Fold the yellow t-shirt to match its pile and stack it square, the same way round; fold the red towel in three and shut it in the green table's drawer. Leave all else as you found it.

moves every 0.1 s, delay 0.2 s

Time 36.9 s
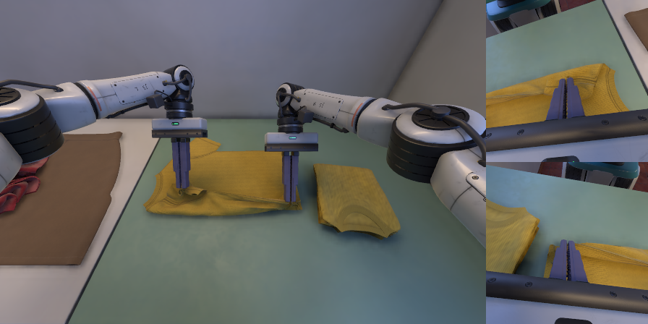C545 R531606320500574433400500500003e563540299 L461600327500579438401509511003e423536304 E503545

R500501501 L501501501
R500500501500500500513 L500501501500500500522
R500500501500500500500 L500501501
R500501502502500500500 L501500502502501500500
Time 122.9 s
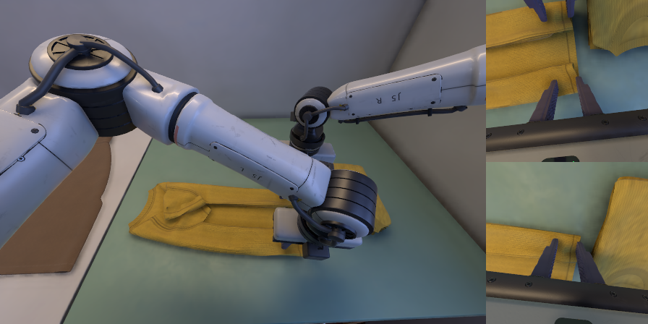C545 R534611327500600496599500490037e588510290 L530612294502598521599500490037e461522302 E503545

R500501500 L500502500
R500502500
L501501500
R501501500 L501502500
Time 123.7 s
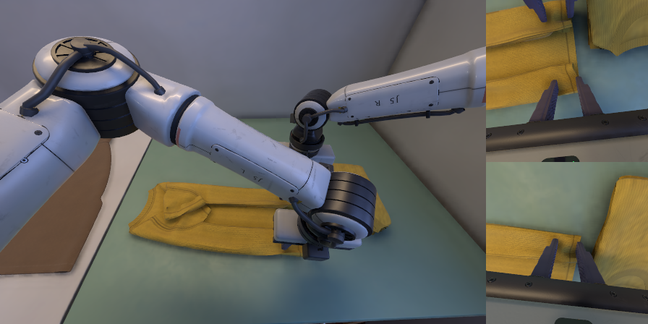C545 R534612327500600496599500490037e587511290 L531613294502598521599500490037e461523302 E503545

R499501501500500500496 L499502500
R499501501500500500504 L499502500500500500503
R500502500
hold
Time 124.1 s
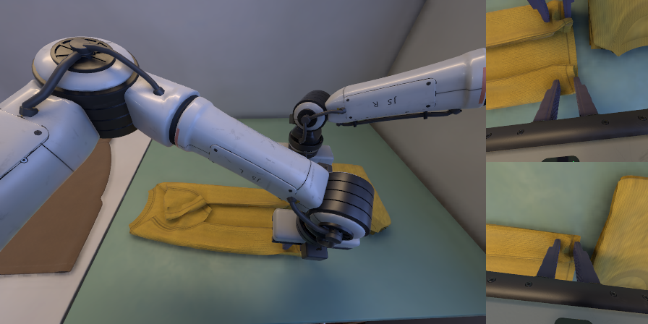C545 R533613327500600496599500490027e587511290 L530613294502598521599500490028e461523302 E503545

R500502500500500500495 L500503500
L499503501500500500496
R499502500
hold
hold
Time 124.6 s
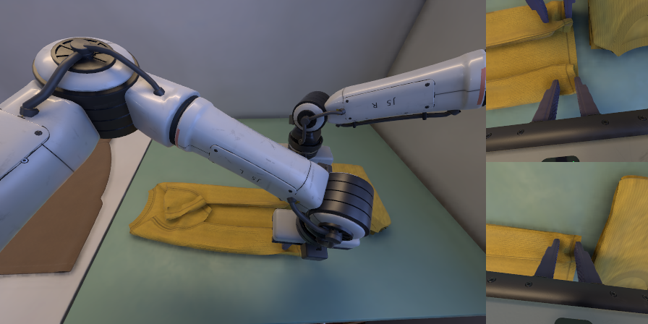C545 R533613327500600496599500490031e587511290 L530613294502598521599500490031e461523302 E503545

R500503500
R500503500500500500497 L499503500500500500496
hold
R499502500500500500497 L499503500500500500497
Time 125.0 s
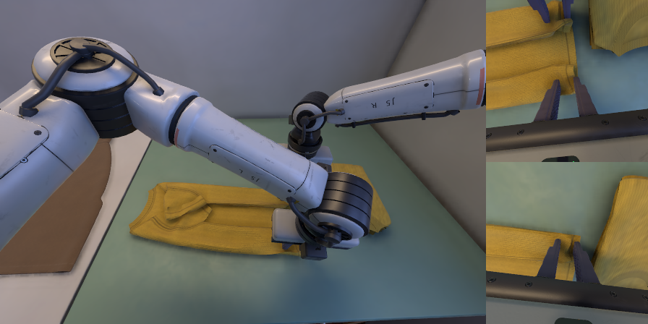C545 R533613328500600497599500490024e587511290 L530613295502598521599500490024e461523302 E503545

hold
R499503500500500500496 L499503500500500500495
L498503500
R499502500499500500496 L498503501499500500497
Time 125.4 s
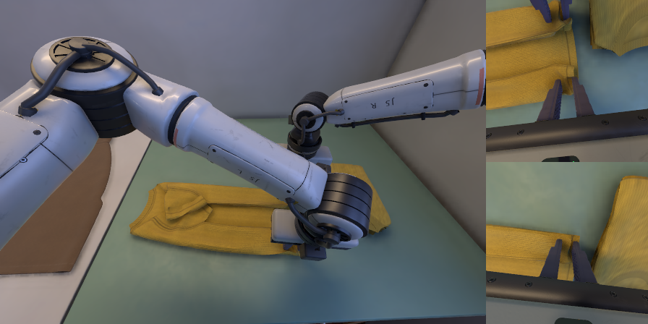C545 R533613328500600497599500490021e587511290 L530613295502598521599500490021e461523302 E503545

hold
R499503500500500500496 L499504500500500500496
R498503500
R498503500500500500494 L498503500500500500494
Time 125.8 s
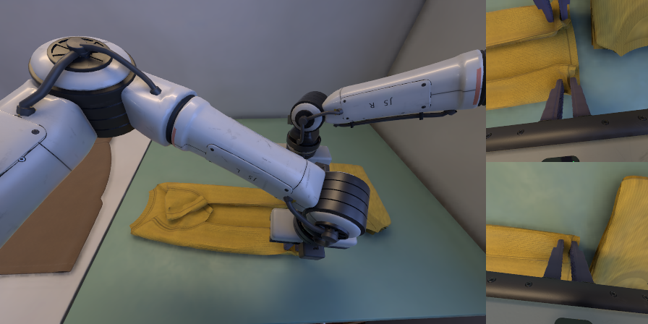C545 R533613328500600496599500490014e586511291 L529613295502598521599500490014e460523302 E503545

R497502500499500500494 L497503501500500500494
R497502500 L496503501
R498503500
hold
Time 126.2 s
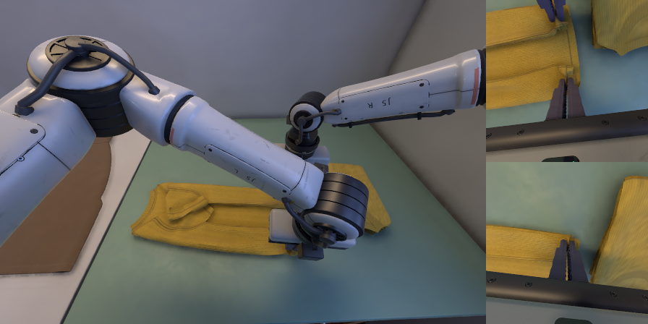C545 R532613328500600496599500489004e585511291 L529613295503598521599500490004e460523302 E503545

R499503500500500501490 L498504501
hold
R500503500500500500500
hold
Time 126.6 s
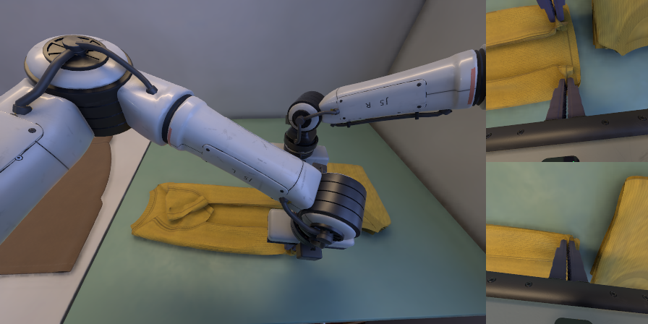C545 R531613328500600496599500489004e585511291 L528613295503598521599499490004e459523303 E503545

hold
R499500500 L497501501499500501500
R498498500 L496499501
R497495501 L496496501
R496492501 L496493500
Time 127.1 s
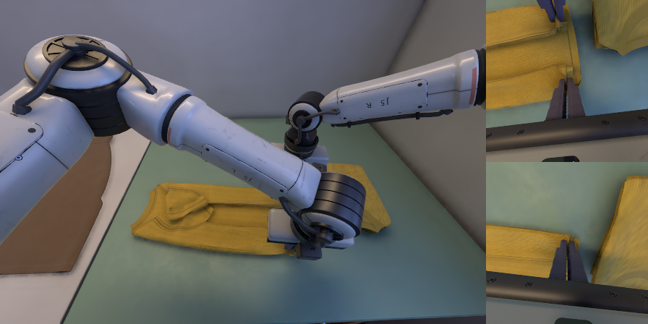C545 R531613328500600496599500489004e585511291 L528613295502598521599500490004e459523303 E503545

R495490501 L495491500
R494489501 L494489500
R492488502 L492487500
R490487502 L490486499499501501500
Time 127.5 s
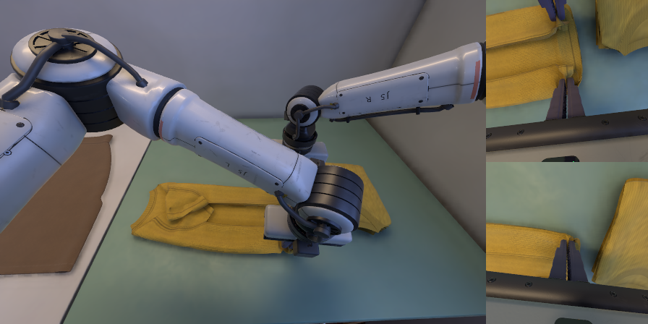C545 R529610328500600496599500489004e584510291 L526610295502598521599500490004e457521303 E503545

R489484502 L489484500
R487482502 L487483501
R483480503 L483480501
R480478504500499499500 L479477501
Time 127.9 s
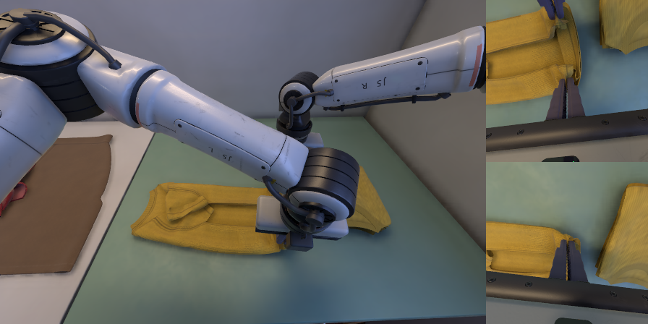C545 R525603329500600496599500489004e581507291 L521603295502598520599501489004e450516303 E503545

R477476504 L476476502500500499500
R475476503 L475476502
R475478503501500499500 L475478502
R476481503 L476481501500500500500
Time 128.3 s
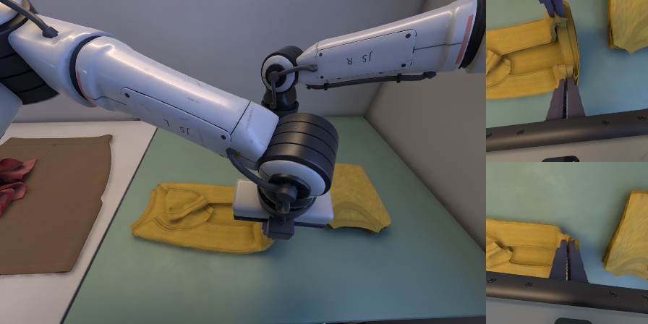C545 R517594330501600496599499490004e575504291 L513594295503598520599500489004e441512302 E503545

R477483504500500498500 L476483502500500499500
R477485503500500498500 L476485502500500498500
R477486503500500498500 L477486502
R478487503501500498500 L479487502500500499500
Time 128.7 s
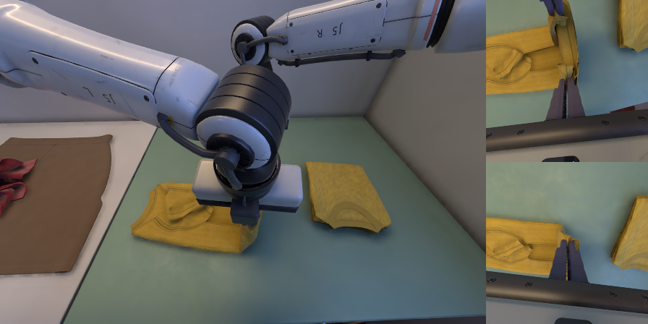C545 R506585332503600497599497490004e564502291 L502585296504598520599498489004e427508300 E503545

R480490502501500498500 L480489502500500499500
R481491502500500498500 L480491502499500499500
R483492502500500498500 L482492502e478498490
R485494502 L486494502500500499500
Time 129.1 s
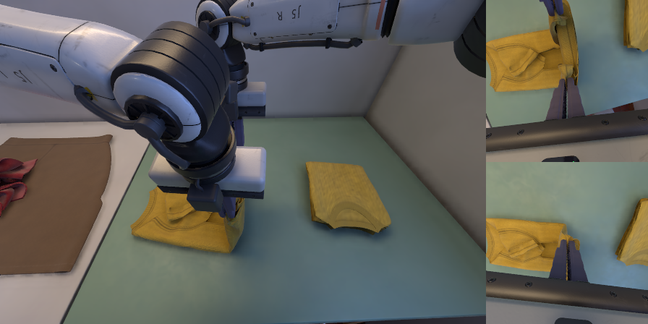C545 R496579333506600497599494490004e553502291 L492579297507598521599495489004e414507296 E503545

R492497501 L492496501
R498499501
hold
hold
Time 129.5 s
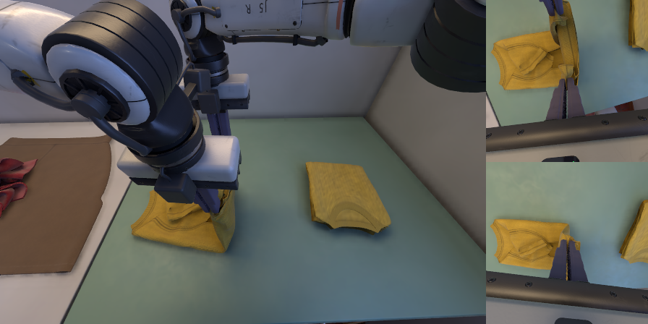C545 R490577333508600497599492490004e545504291 L486576298508598520599494489004e406507292 E503545

hold
R501500500 L501501500 B500500501
R503500500 L502500500500501500500 B500500504
R505500500500501499500 L503500501 B500500509
R505500501 L504500501500501500500 B500500513
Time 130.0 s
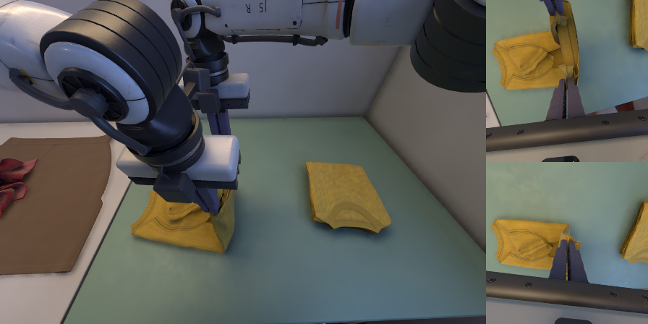C545 R490576333508600497599492490004e545504290 L486577298508598520599494489004e406507292 E503545

R506500501500502500500 L505500501500502500500 B500500516
R509500501500502500500 L506500501500502500500 B500500518
R511500500500502500500 L507500501500503500500 B500500519
R512500500500503500500 L508500501500503500500 B500500518
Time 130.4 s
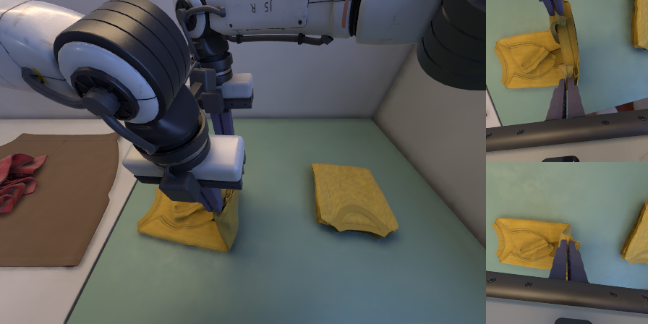C545 R492577334508600497599491488004e547503291 L488577298508598520599494487004e408507293 E503545

R513500501500503500500 L509500501500503500500 B500500516
R513500501500503500500 L509500501500503500500 B500500513
R511500500e509494498 L508500500500503500500 B500500508
R509500499500502500500 L507500500 B500500503
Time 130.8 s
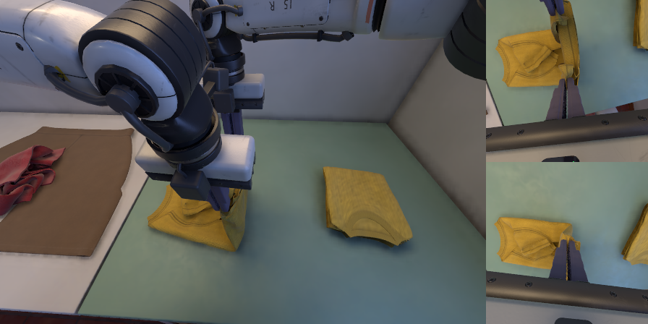C545 R498577334508600496598492483004e553501291 L492577299509598519598495482004e411507294 E503545

R509500500500502500500 L507500500500502499500 B500500501
R508500500500502500500 L506500500 B500500502
R505500500 L503500500500501500500 B500500504
R504499500 L502500500500501500500 B500500506
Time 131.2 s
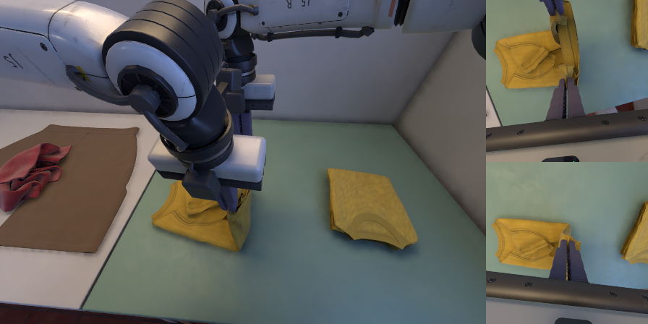C545 R502577334508600496598492480004e556500290 L495577299510598519598494479004e413507295 E503545

R504500500500501500500 L503500500500501500500 B500500507
R505500500 L504500500500501500500 B500500508
R506500499500501500500 L504500500500502500500 B500500510
R507500500500502500500 L505500500500502500500 B500500512
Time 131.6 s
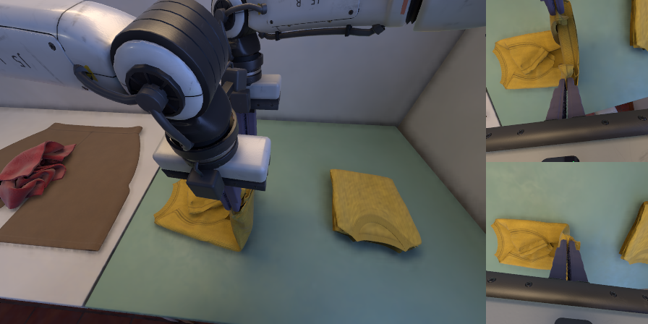C545 R504577334508600496597492478004e558499290 L496577299510598519597494477004e415507296 E503545

R508500500500502499500 L506500500500502500500 B500500513
R509500499500502499500 L506500500500502500500 B500500514
R510500499500502500500 L507500500500502500500 B500500514
R512500499500503500500 L508500500500503500500 B500500515
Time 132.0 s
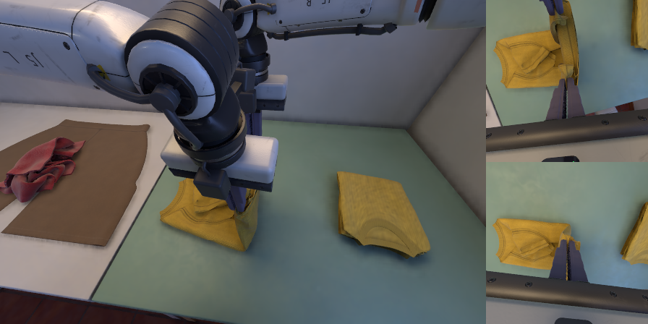C545 R507577334508600496597492476004e560499290 L499577299511598519597494474004e417507297 E503545

R513500499500503500500 L509500500500503500500 B500500516
R512500499500503500500 L509500500500503500500 B500500517
R512500498500503500500 L509500499500503500500 B500500517
R513500498500503500500 L510500499500503499500 B500500517
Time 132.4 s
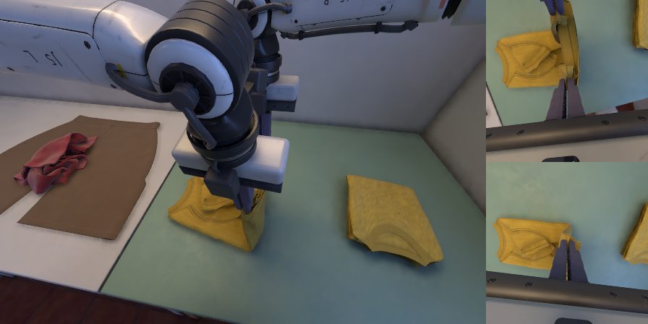C545 R513577333508600496596492472004e565498289 L502577299511598518595494471004e420507298 E503545

R514500498500503500500 L510500500500504499500 B500500517
R515500498499503500500 L510500500500504500500 B500500517
R514500498499503500500 L510500499500503500500 B500500516
R514500497500503500500 L510500498500503500500 B500500516
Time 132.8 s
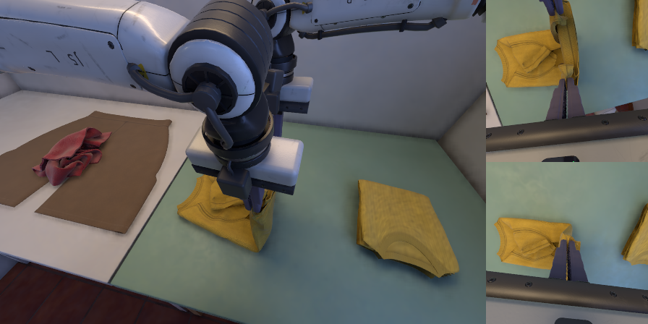C545 R519577332507600496594492466004e571497288 L507577299513598518593494465004e424508298 E503545

R514500497500503499500 L510500499500503500500 B500500516
R513499497500503499500 L509500499500503500500 B500500515
R512499498500503500500 L509500499500503500500 B500500513
R512500497500503500500 L509500498500503500500 B500500512
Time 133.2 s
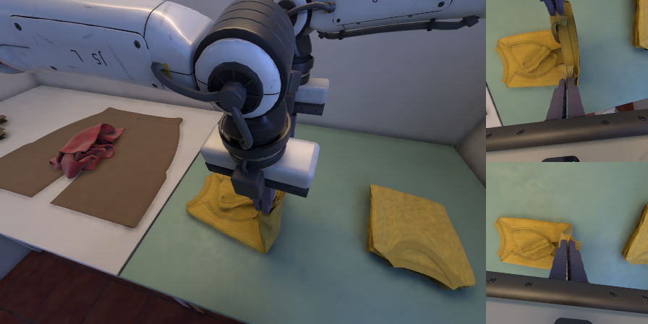C545 R525577331507600495592491462004e576496286 L511577298513598517592494461004e428508299 E503545

R512501497500503500500 L508500498500503500500 B500500512
R510500498500502500500 L507499499500503499500 B500500511
R508500498500502500500 L506500499 B500500509
R508500497500502500500 L506500499500502500500 B500500507
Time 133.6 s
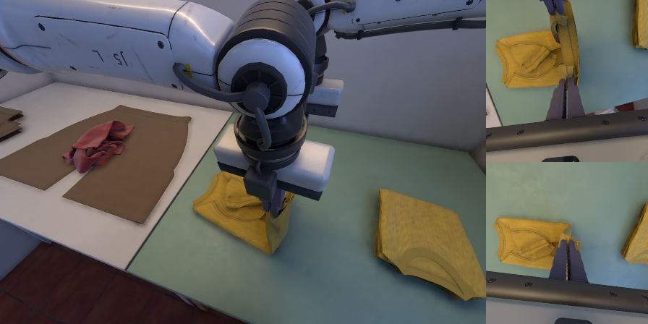C545 R531577330507600495590492458004e581495284 L515577297514598516590494456004e431508300 E503545

R508500498500502500500 L506500499 B500500505
R506500499 L505500499500501500500 B500500504
R504500498500501500500 L503500499500501500500
R503500499 L502500500500501500500
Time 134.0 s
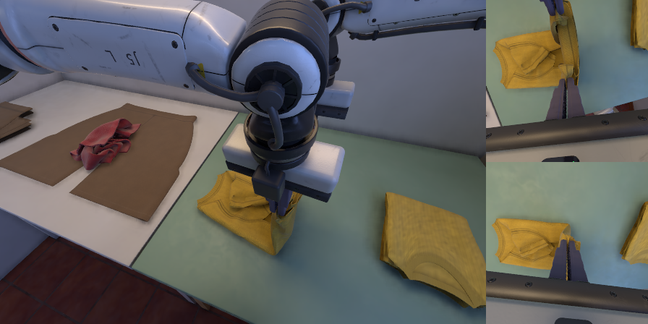C545 R534577329506600494589492455004e584495283 L518577297515598516589494454004e434508301 E503545

R503500499 L502500500500501500500 B500500501
R503500499 L502500500500501500500
R502500500500501499500 B500500502
R502500500 L501500499 B500500502
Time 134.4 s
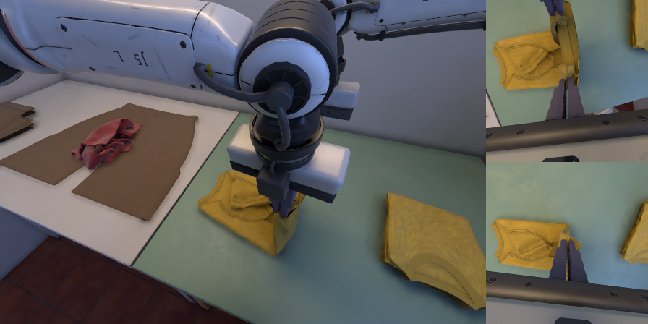C545 R535577328506600495589492454004e586495282 L519577297515598516588494453004e435508301 E503545

R501500499 L501500499 B500500503
R502500499e500497497 L501500500500501500500 B500500504
R502500499 L502500500 B500500504
R503499499500501500500 L502500499 B500500505
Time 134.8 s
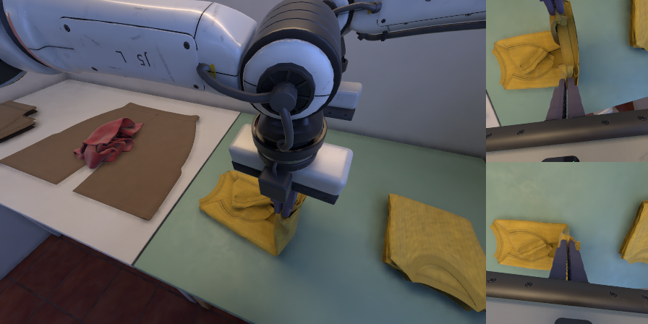C545 R536577328507600495588491453004e585494282 L519577297515598516588494452004e435509301 E503545

R504499499 L502500499500501500500 B500500505
R504500499500501500500 L503500499 B500500506
R504500499 L503500499500501500500 B500500506
R504500499500501500500 L503500500500501500500 B500500507
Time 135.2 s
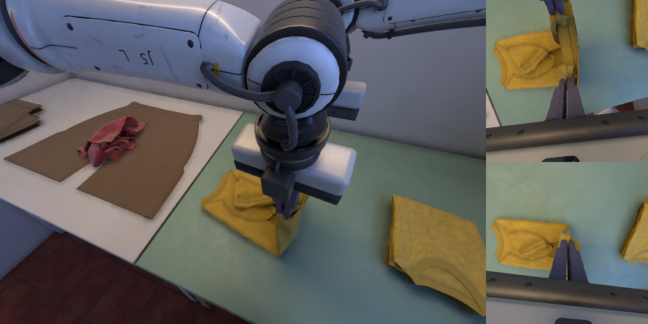C545 R537576328507600495587492452004e586493281 L520576296515598515587494451004e436508301 E503545

R505500498 L504500499500501500500 B500500507
R506500498500501500500 L504500499500501500500 B500500508
R506500498500502500500 L504500499500502500500 B500500508
R506500498 L504500499500502500500 B500500508
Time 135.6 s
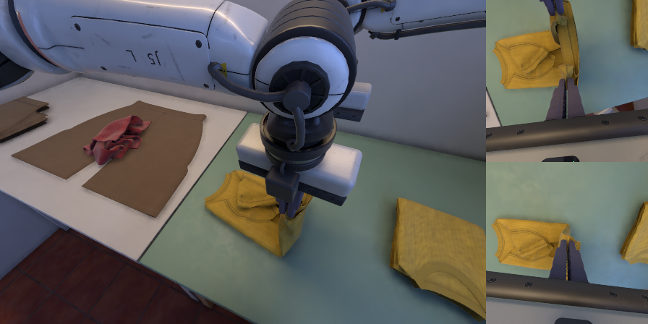C545 R539576327507600494587492451004e588493280 L522577296515598515586494450004e438508301 E503545

R506500498499501500500 L504500498500502500500 B500500508
R506500498499502500500 L505500499 B500500508
R506501499500502500500 L505500500500501500500 B500500509
R498501503500499500500 L498501502500500500500 B500500497
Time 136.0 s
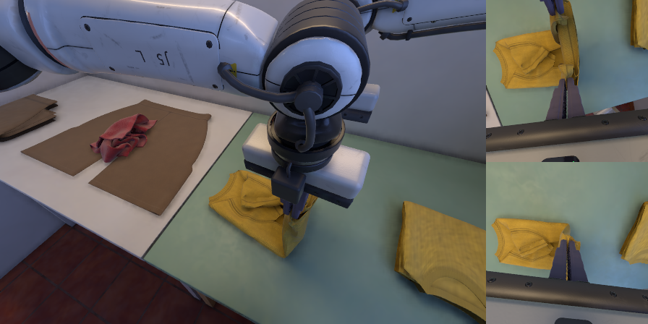C545 R542576326506600494586492449004e590493279 L523576296516598515585494448004e439509301 E503545

R497501504 L497501503
R501501500499500500500 L500501502499500500500
R501500500500500500500 L501500500
R498500502 L498500501
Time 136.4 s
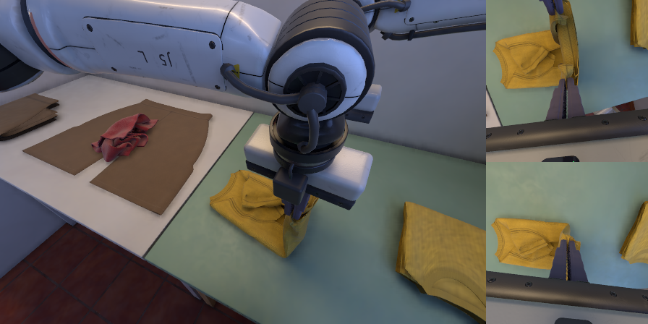C546 R543576326506600494585491449004e591493279 L524576295516598515585494447004e440508301 E503545

hold
hold
hold
hold
